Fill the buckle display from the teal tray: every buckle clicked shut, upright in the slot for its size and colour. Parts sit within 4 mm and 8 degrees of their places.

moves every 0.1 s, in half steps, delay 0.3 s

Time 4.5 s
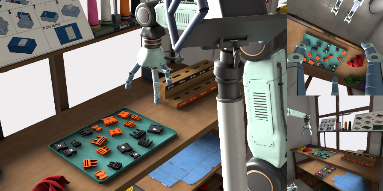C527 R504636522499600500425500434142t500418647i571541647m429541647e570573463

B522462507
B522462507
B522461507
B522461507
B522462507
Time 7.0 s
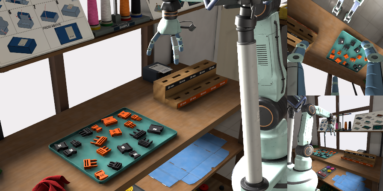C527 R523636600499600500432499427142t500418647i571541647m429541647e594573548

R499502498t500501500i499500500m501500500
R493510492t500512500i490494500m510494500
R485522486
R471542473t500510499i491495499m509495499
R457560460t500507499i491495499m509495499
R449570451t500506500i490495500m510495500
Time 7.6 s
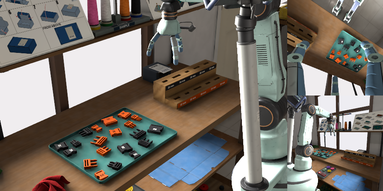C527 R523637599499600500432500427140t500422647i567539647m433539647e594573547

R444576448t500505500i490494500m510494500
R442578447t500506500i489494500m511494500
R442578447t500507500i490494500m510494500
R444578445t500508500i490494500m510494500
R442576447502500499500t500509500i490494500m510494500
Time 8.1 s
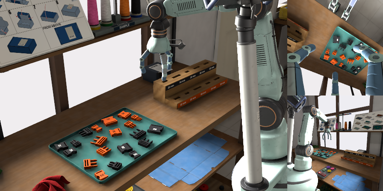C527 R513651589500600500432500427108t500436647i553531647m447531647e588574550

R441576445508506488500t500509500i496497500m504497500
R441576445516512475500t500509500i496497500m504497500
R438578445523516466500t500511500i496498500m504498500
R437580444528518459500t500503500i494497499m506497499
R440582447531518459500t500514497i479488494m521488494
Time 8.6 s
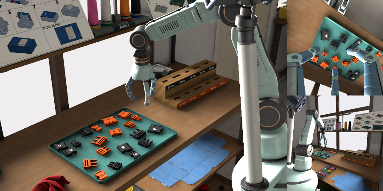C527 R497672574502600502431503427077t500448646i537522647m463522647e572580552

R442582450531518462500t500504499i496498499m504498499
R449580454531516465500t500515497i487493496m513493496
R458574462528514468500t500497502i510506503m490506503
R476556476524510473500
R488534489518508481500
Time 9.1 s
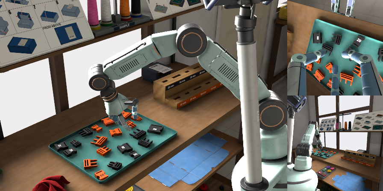C527 R482694559537590522429543444046t500463645i524514644m476514644e535607545

R497516497511504491500
R500506500i502501500m498501500
hold
hold
R505508496497500500500
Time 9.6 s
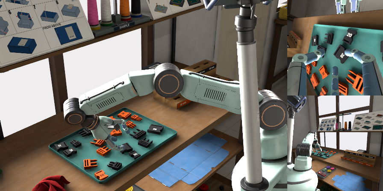C527 R475708552561571535438570465060t500461647i532519647m468519647e519636537

R512516492
R509522495
R503524497
R500522500
R500518500t500506500i496497500m504497500
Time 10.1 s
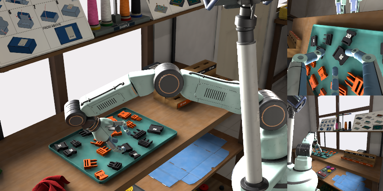C527 R476710551561571535438570464061t500461647i533519647m467519647e519635536

R498512501
Rt500506500i495498500m505498500
R500504500t500506500i495499500m505499500
Rt500501500i498501500m502501500
Rt500503499i494499499m506499499
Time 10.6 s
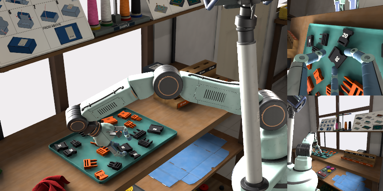C527 R477715551561571535438570464056t500464647i532517646m468517646e519637536

Rt500506497i490497497m510497497
R501500502t500505498i492498498m508498498
R501486502500498503500t500504498i490497497m511497497
R502470506498500504500t500502499i489496497m511497497
R519458528490506504500
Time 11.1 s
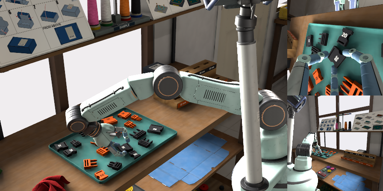C527 R477715551561571535438570464044t500474645i529514646m471514646e519638536

R536452556480512502500t500501500m511497497
R554454583470520505500
R566460596465526509500
R572464600465530515500
R573466601468534518500
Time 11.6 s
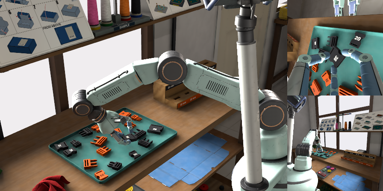C527 R480707557560575527435566461042t500476644i529512646m471513646e523626543

R573466601473534521500
R576468601479536524500
R576470598484538527500
R576470598488538529500
R576472598492538531500
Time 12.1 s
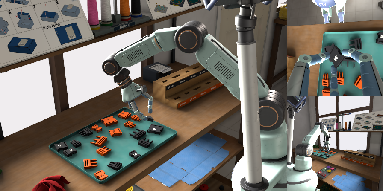C527 R499698583550586486417543466041t500477644i529512646m471512646e542607566

R576474598497540530500
R577474597501540528500
R577474597505538530500
R575476597511538530500
R573478595514536528500
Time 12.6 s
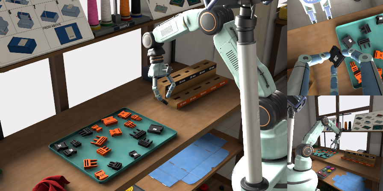C527 R520690613511593464401512501041t500477644i529512646m471512646e565594578

R575480597517536528500
R575482597518534527500
R572484597521532524500
R570484598524532521500
R567488598526532520500
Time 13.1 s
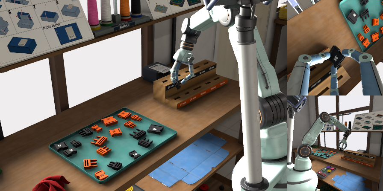C527 R540683641473593477408482535041t500477644i529512646m471512646e582588581

R567492601527530519500
R564496603529528517500
R560498604530526516500
R554504607530526513500
R548512607531526510500
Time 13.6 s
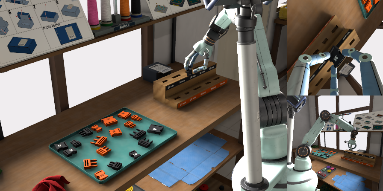C527 R557680666453588505425458551041t500477644i529512646m471512646e592587585

R535522597531524510500
R522528582526522509500
R508526554521520506500
R497522530515516502500
R492512509508510501500
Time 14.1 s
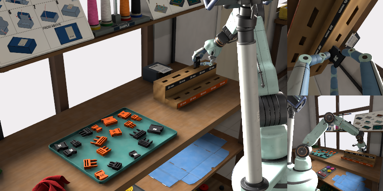C527 R572682698448575542446434552041t500477644i529512646m471512646e599593594

R494504502
hold
hold
hold
hold
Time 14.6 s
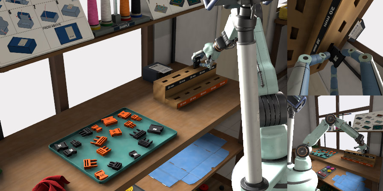C527 R572686704452569554453428551041t500477644i529512646m471512646e598596597

R499500498
hold
R499500498
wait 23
R500502500
R501506502501498502500
R501510502500496503500
R503510500498496504500
R502512499
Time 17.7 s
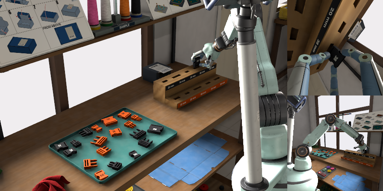C527 R572686704452569554453428551041t500477644i529512646m471512646e598596597

R500512500499500498500
R497508500489500491500
R497504500481500485500
R498502501479500479500
R500502500477498477500
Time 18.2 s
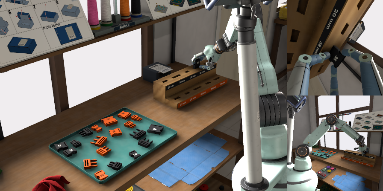C527 R572689704450569552452428550041t500477644i529512646m471512646e599598599

R500502500477500477500
R500504500479500479500
R501502502487500488500
hold
hold
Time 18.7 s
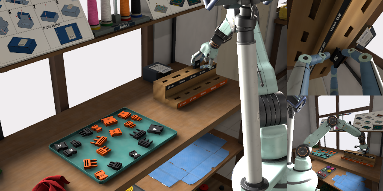C527 R572690704463585537441448562041t500477644i528512646m471512646e596600601

hold
hold
hold
hold
hold
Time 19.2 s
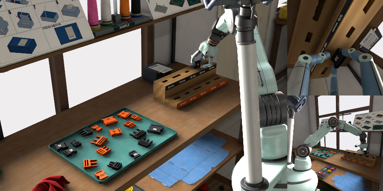C527 R572690704468589532438455564041t500477644i528512646m471512646e595602603

hold
hold
hold
hold
hold
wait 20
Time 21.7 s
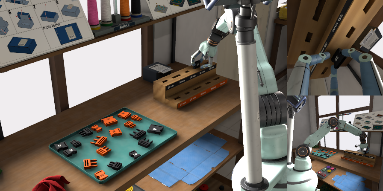C527 R572690704468589532438455564041t500477644i528512646m471512646e595602603

hold
hold
hold
hold
hold
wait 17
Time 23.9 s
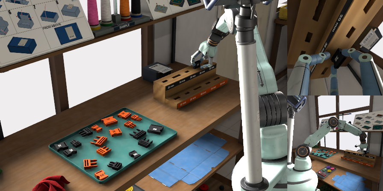C527 R572690704468589532438455564041t500477644i528512646m471512646e595602603

hold
hold
hold
hold
hold
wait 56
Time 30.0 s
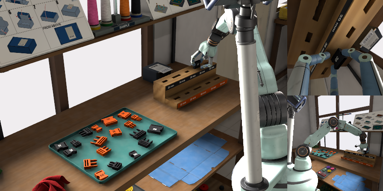C527 R572690704468589532438455564041t500477644i528512646m471512646e595602603

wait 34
Ri490498497m510498497
Rt500495501i495501498m506500498
Rt500489502i501504500m499504500
Rt500486503i504506501m496506501
Rt500490502i504507501m496507501
hold
Ri502502500m499502500
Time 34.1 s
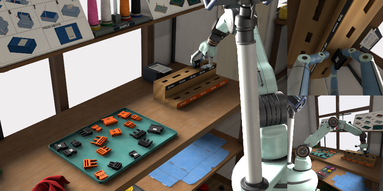C527 R572690704468589532438455564046t500472645i529513646m471513646e595602603

hold
R500496500
R500484500
R495470494
R479458476i499500500
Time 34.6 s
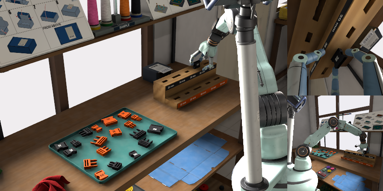C527 R572690704468589532438455564061t500462647i533520647m467519647e595602603

R458460455t500502500i499499500m501499500
R438478432t500505499i494496499m506496499
R426498416t500501500i499499500m501499500
R421506410t500501500i499499500m501499500
R419510408
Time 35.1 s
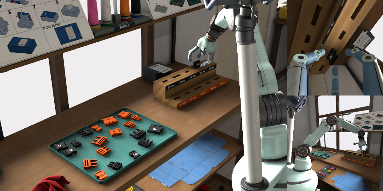C527 R568682699468589532438454564060t500462647i533519647m467519647e593597597

R418514410
R419516411499498498500
R421516410501494492500
R421516410501488486500
R419518411501480477500
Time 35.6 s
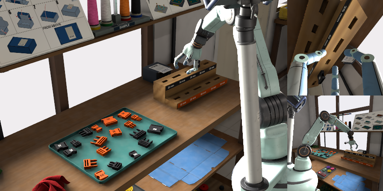C527 R549683677468589533438454564055t500465647i531517646m470517646e586586581

R419518414502476472500
R418518413500472470500
R419520411499470469500
R419522411499468466500
R418522413498468467500
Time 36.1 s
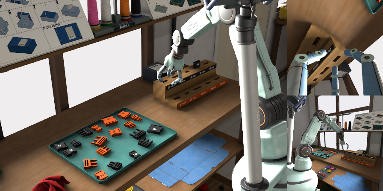C527 R525688650478593531424464554054t500465647i531517646m470517646e579583570

R419522414495468467500
R419524414492468467500
R419524414491468468500
R419526414489468470500
R421528413488468471500
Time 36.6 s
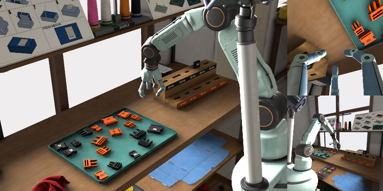C527 R503694625500596526404492528054t500465647i531517646m470517646e565588567

R421530413488468471500
R419532414486468472500
R423532419485472474500
R431534425483474475500
R446532441486478481500
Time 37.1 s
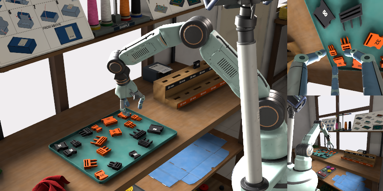C527 R482701600521595521403523497054t500465647i531517646m470517646e543604563

R464526462488482486500
R481520482491488489500
R495510494
hold
hold
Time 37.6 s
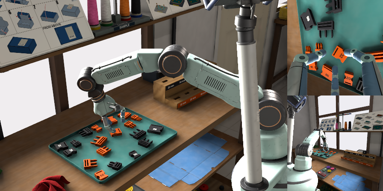C527 R466710582537592516413540471054t500465647i531517646m470517646e525628557

hold
hold
hold
hold
hold
R500512500500498500500
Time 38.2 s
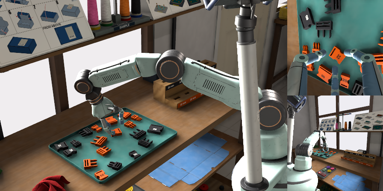C527 R466711581539591515415542469054t500465647i531517646m470517646e524631557

R502522499
R502524499
R500518500t500505500i495498500m505497500
R498510501i491495500m509495500
R500506500t500505500i496498500m504498500
Rt500505500i500501500m500501500
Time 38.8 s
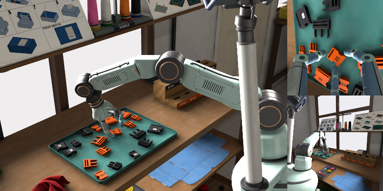C527 R466715581539591515415542468054t500465647i531517646m470517646e523632557

Rt500501500i498500500m502500500
Rt500503499i494498499m507498499
Rt500505498i490495497m511495497
Rt500507497i487494495m513494495
Ri488496496
Ri488497496m512497496
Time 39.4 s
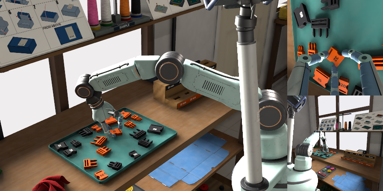C527 R466716581539591515415541468041t500473646i526513646m474513647e523633557

hold
hold
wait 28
R500486500
R504470505500500503500t500498501i490499498m510499498
R523458520502504509500t500500501i488498497m511498497
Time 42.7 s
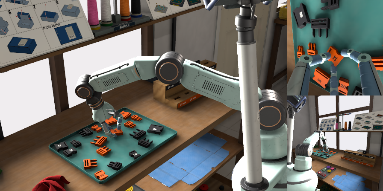C527 R466716581539591515415542468035t500479644i526510646m475510646e523633557

R544454538505508512500m512498496
R563458554506512519500t500501499
R575470564508516525500i488498496
R579476569511520533500
R582480569512522538500
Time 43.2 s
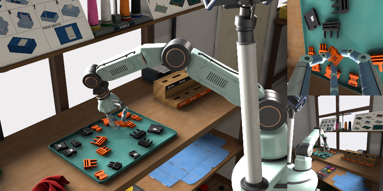C527 R472707587533593516411536472035t500479644i526510646m475510646e529621559

R585484569511524543500
R585488569511526546500
R584488568513528548500
R582490566514530546500
R582492566513532545500
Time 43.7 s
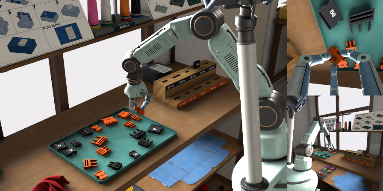C527 R493702607502598521400503494035t500479643i526510646m475510646e555594564

R581496567513532545500
R581498570513532545500
R581498570513534545500
R583500570513534545500
R581500570513532545500
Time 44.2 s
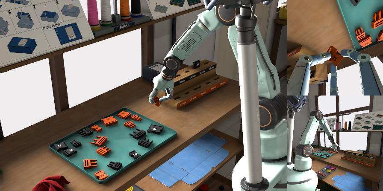C527 R515699626469588536411460520035t500479643i526510646m475510646e577581563

R574506566513530545500
R565512555511526543500
R544514538507520539500
R524514521505514533500
R508510509503506519500
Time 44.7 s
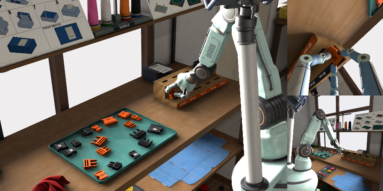C527 R535700645450566556445426537034t500479643i526510646m475510646e583581569

hold
hold
hold
R500500500
hold
hold
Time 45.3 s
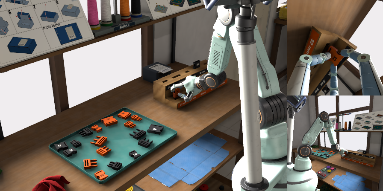C527 R540702649443554562463416539034t500479643i526510646m475510646e582587580

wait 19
R500504500500498500500
R500508500499496498500
R501510502496496498500
R503512500
R502512499499498498500
R500508497493498492500
R500502497483500483500
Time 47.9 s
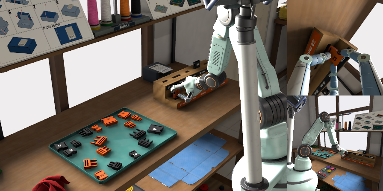C527 R540703649442555560461416539034t500479643i526510646m475510646e582587581

R502498496476500476500
R506498495475500474500
R505500496479500479500
R502500499484502485500
R502500499487502488500
